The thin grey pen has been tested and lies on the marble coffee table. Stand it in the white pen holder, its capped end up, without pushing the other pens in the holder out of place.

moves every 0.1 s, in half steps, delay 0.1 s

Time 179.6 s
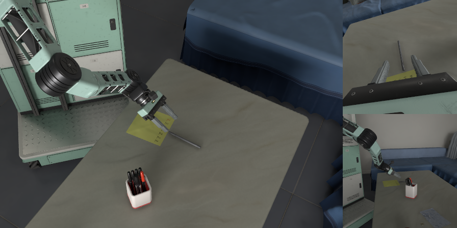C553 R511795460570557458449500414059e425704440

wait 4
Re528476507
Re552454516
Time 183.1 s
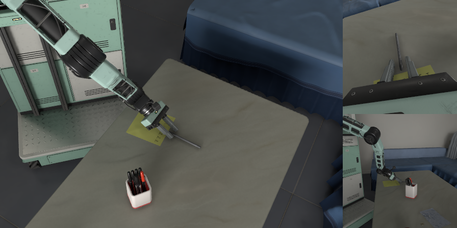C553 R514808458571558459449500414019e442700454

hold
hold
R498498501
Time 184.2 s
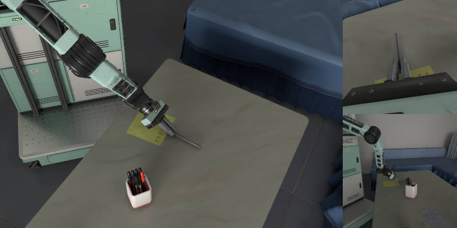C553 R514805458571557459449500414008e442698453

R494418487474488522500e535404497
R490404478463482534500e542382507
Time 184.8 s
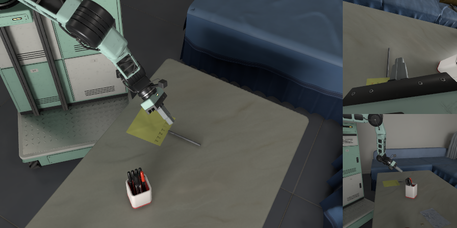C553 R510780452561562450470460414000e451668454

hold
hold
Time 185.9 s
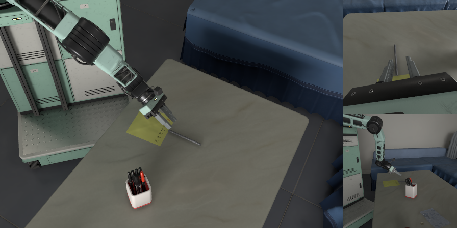C553 R512793459569559458457487411040e446684450

R508554506510502492500e488554515
R508546499e496542518
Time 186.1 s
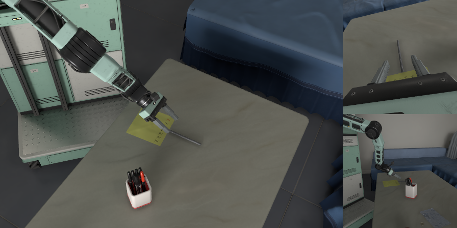C553 R512799461571558461453499412060e443691451

R504536499
R500524500
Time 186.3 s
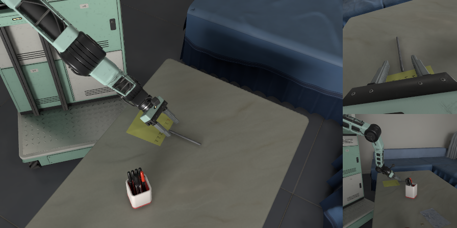C553 R513804461572558462453500412060e443696453

R498514501
hold
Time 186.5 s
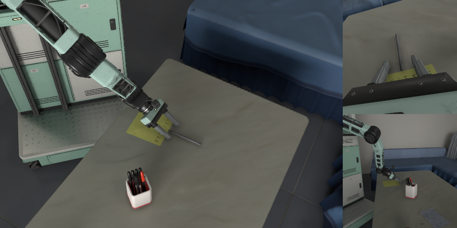C553 R513807461572558462453500412060e442699454

hold
hold
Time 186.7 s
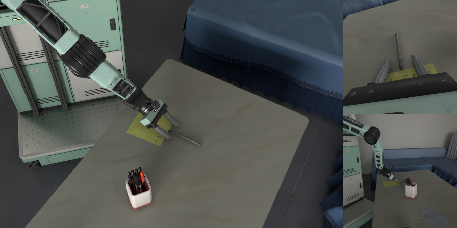C553 R513808461572558462453500412060e442699454

R500500500500500500460
R500500500500500500460
R500498500500500500460
hold
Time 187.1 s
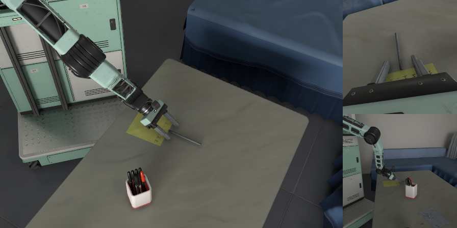C553 R513808461572558462453500412060e442699454

R501498502499500498460
R501500502499500498478
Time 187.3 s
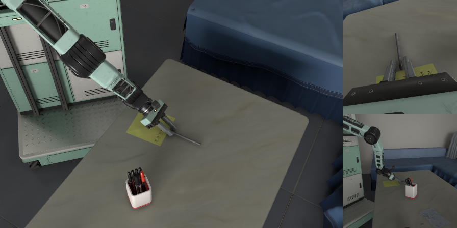C553 R513808461572558462453500412020e442699454

R498500501500500500500
R498498501
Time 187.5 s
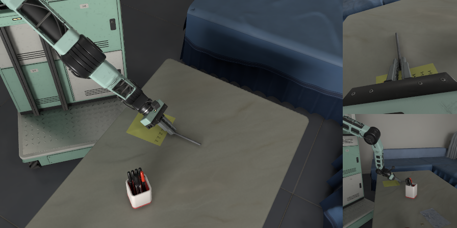C553 R513808461573557462453500412008e442700454

hold
hold
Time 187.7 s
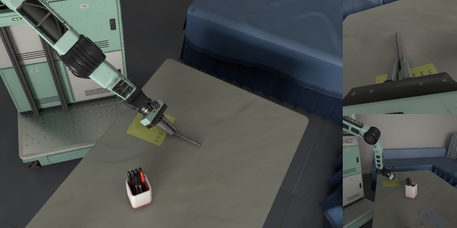C553 R513808461572558462453500412008e442699454

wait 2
R500476500
R499450498496500501500
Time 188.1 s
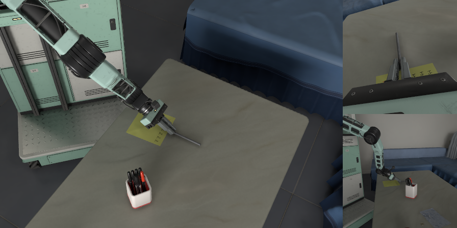C553 R513808461572558462453500412008e442699454

R497426491485496511500e525424487
R494416487474488522500e537402498
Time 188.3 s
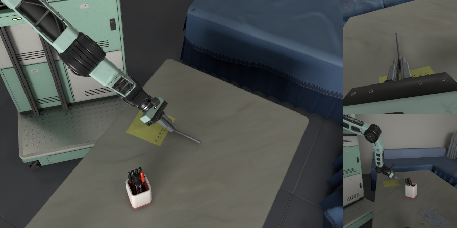C553 R513802461572558461453498412008e443696452

R490404478462482532500e543382509
R486400471454480539500e543372521
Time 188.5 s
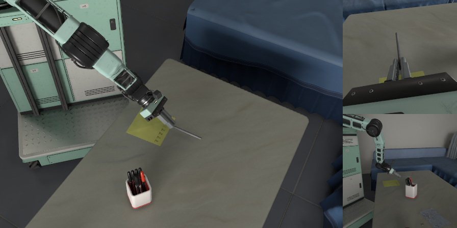C553 R512793459569559458459485410008e446686451

R482402460454478543500e538370529
R478404455455476547500
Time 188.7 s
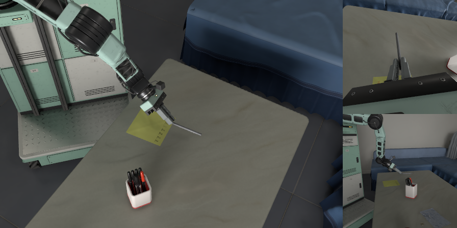C553 R510783456564562454469465411008e450673453

R476408447459474548500
R472414442462474549500
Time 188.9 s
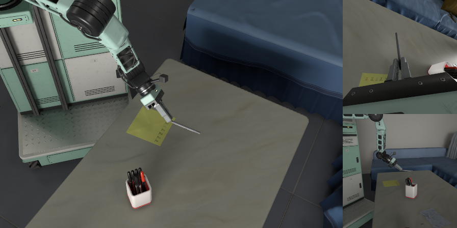C553 R508774451558564450484449416008e453660456

R469420434462472551500
R468426431467472551500
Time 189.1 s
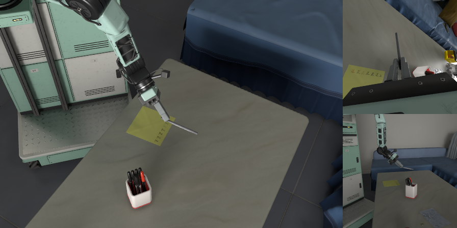C553 R505766444551567446501437423008e454648459

R467432427471470552500e496410539
R463436422474468553500
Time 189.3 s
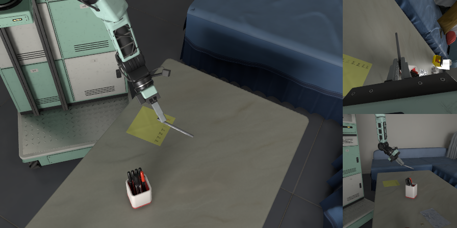C553 R502759437545569444521431431008e453638462

R463444422476468553500
R460448414478466554500
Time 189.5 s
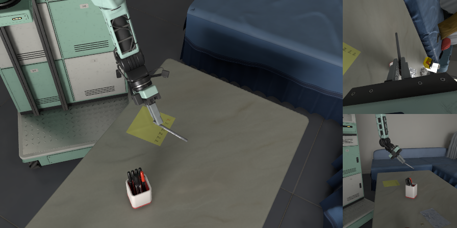C553 R498753429538572442541431441008e453630466

R461456416483464555500
R458462415486464553500
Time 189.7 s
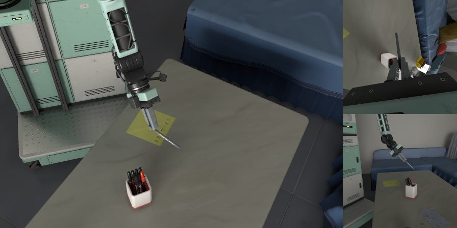C553 R494748421532575441560437452008e452624469

R458470415488462553500
R459476417493460553500
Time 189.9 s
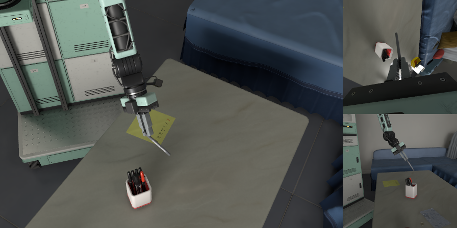C553 R490744412525577442577448463008e452621472

R459484417495458553500
R463490422498458549500
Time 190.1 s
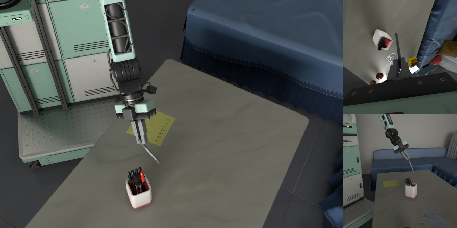C553 R486742404518581444590463476008e453622475

R465498428501460546500
R469502439503466539500
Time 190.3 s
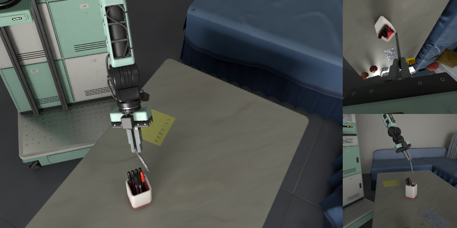C553 R482742396513583446597479490008e455624476

R475504451503476527500
R482504466501484515500
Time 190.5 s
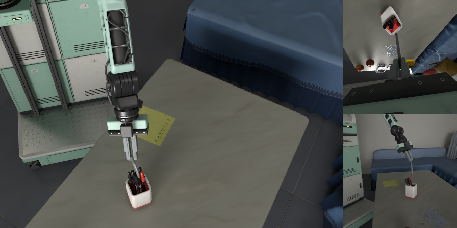C553 R479742390508585448600492501008e456628475

R490504482500492506500
hold
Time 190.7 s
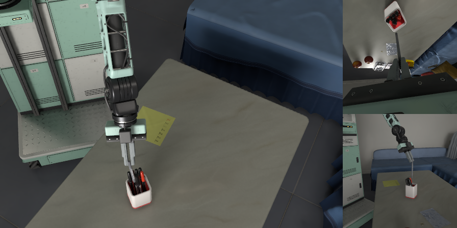C553 R477743386507586449600496506008e455629472

R501498502
hold
hold
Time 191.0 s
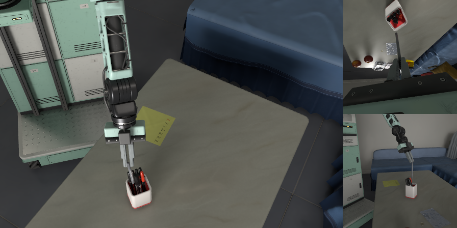C553 R477743386507586449600496506008e455630471

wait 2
R504520499
R507544496501500502500
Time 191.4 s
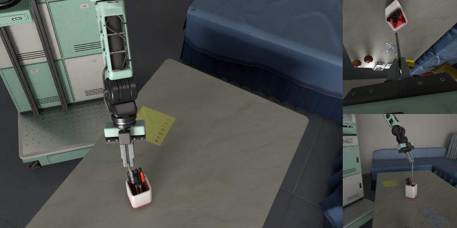C553 R477743386507586449600496506008e455630471

R507568496499500503500
R506580498
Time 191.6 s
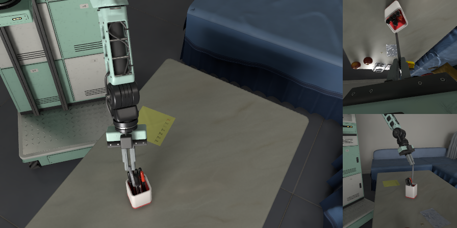C553 R478749385506586449600497506008e456634470

R503588501
R500588500500500500500
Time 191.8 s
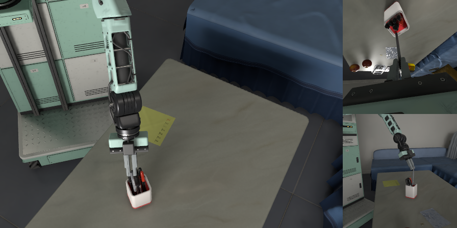C553 R479758385505586449600497506008e458641469

R498582501
R498572501
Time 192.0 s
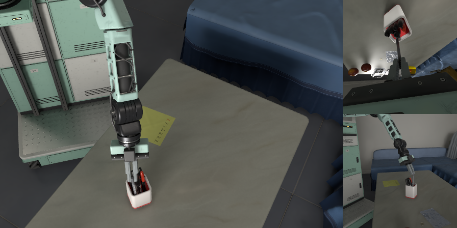C553 R479767385505586449600498506008e459649468

R499554503
R501540502
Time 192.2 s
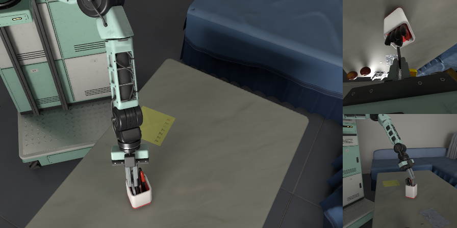C553 R478774385505586449600497506008e459656467

R501524502
R501514502
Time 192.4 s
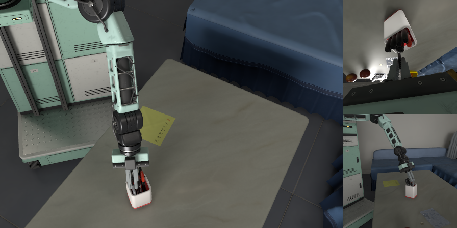C553 R479778385505586449600497506008e459660466

hold
hold
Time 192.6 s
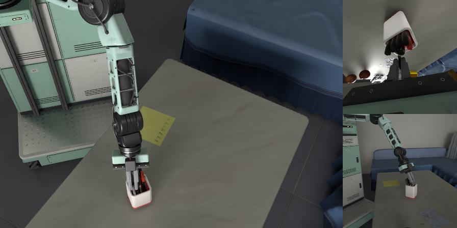C553 R479779385506585448600497506008e459662466

R498500501
hold
hold
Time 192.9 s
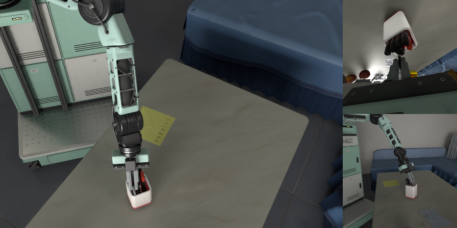C553 R479779385506585448600497506008e459662466

R499500503500500500532
hold
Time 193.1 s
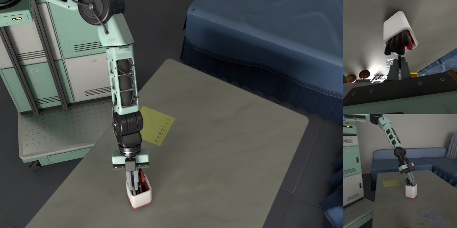C553 R479779385506585448600497506008e459662466

hold
hold
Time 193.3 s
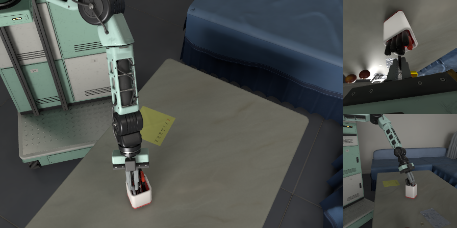C553 R479779385506585448600497506025e459662466

hold
hold
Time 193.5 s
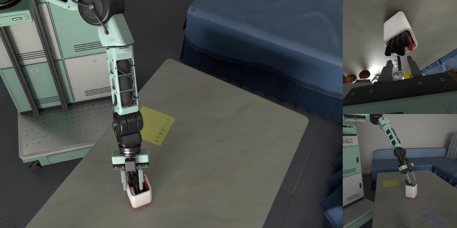C553 R479779385506586448600497506040e459662466

R501496502
R499486509
R498470518
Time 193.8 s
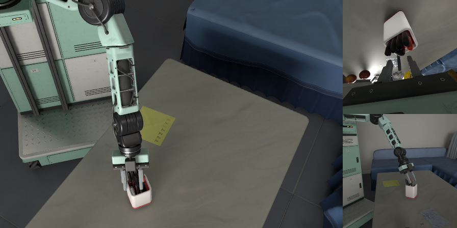C553 R479779385506586448600497506040e459662466

R496450527
R497432535
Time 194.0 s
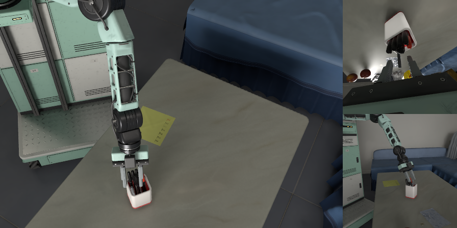C553 R478776387506585448600497506040e459659467

R496418539
R495410540
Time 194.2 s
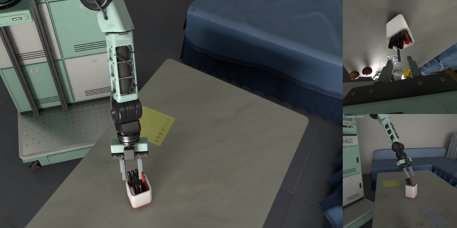C553 R478769391506585448600497506040e460652469

R495418534
R496432525
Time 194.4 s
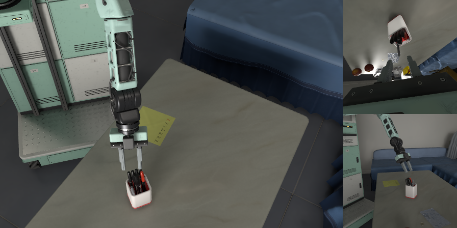C553 R478760395506585448600497506040e460643473

R497460516
hold
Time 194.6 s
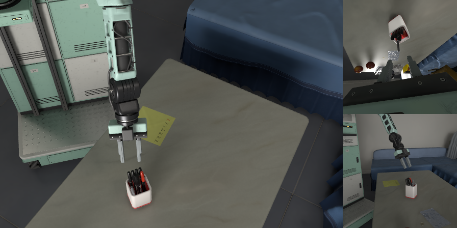C553 R477754397506585448600497506040e459636476

hold
hold
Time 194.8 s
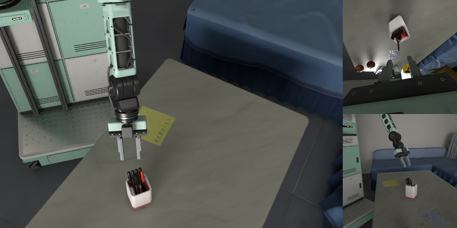C553 R477753397506586448600497506040e459634477

hold
hold
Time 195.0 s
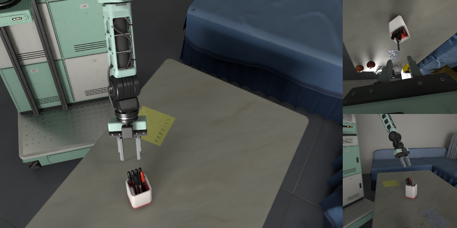C553 R477753397506586448600497506040e459634477

hold
hold
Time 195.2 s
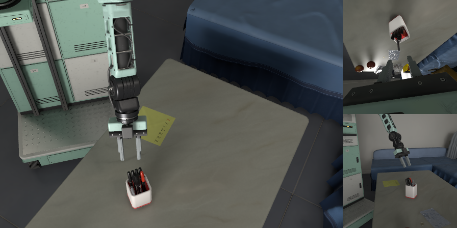C553 R477753397506586448600497506040e459634477

hold
hold
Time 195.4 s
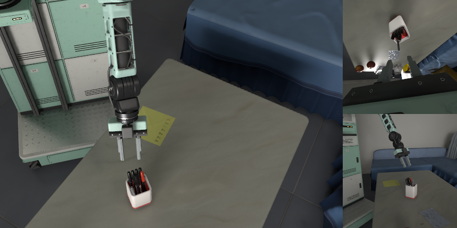C553 R477753397506586448600497506040e459634477

hold
hold
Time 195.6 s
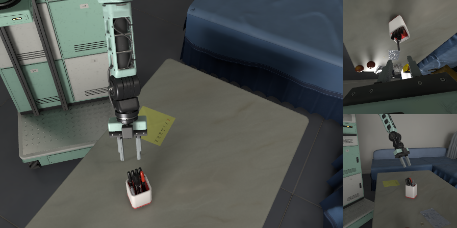C553 R477753397506586448600497506040e459634477

done
